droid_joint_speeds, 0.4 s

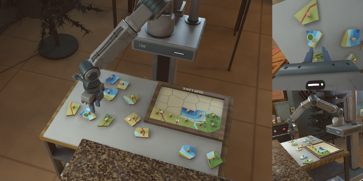R joints -11 57 -40 89 44 51 55, 617 -146 850, 0 0 -100, -99 17 0, 30. Torso joints 542. Base. Camera 1380 306 1864, -66 -22 -72, -32 95 0

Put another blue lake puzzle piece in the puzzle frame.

[0.18, 0.17, 0.08, -0.20, 0.01, 0.00, -0.11, 0.73, 0.000, 0.000, 0.000, 0.000]
